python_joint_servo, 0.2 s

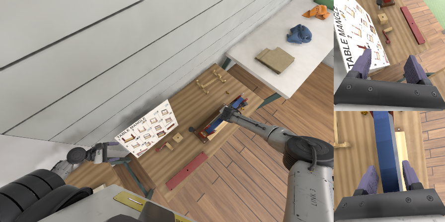R joints 71 27 -122 70 37 -50 -68, 623 -273 241, 51 -28 -82, -48 -88 0, 52. L joints -59 28 18 126 91 -52 92, 145 292 310, 41 -71 -57, -86 -50 0, 70. Torso joints 619. Base. Camera 212 19 1002, 34 13 -93, 35 -94 0
right.servo_j([1.241, 0.478, -2.134, 1.228, 0.650, -0.868, -1.189])
right.gripper.move(0.052)
left.servo_j([-1.028, 0.484, 0.306, 2.203, 1.593, -0.900, 1.607])
left.gripper.move(0.070)
torso.move(0.619)
base.move(0.000, 0.000, 0.000)

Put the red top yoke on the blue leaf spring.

right.servo_j([1.276, 0.503, -2.130, 1.285, 0.661, -0.897, -1.198])
left.servo_j([-1.028, 0.484, 0.305, 2.203, 1.592, -0.900, 1.608])
